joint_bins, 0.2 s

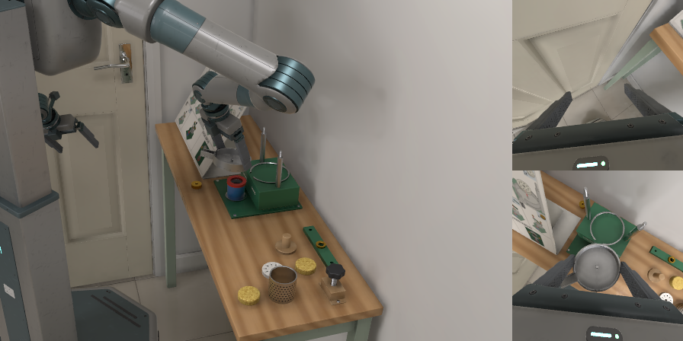R joints 39 73 -90 139 17 -71 -84, 368 -360 172, 37 -6 -93, -22 -97 -3, 109. L joints -31 28 -23 114 -18 -48 -101, 317 284 -12, 58 6 -81, 47 -84 27, 128. Torso joints 930. Base. Camera -864 -1281 1059, 71 48 -52, 59 -81 5

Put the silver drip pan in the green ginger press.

140 134 129 114 142 157 85 206 128 128 128 128 128 128 128 255 128 128 128 128
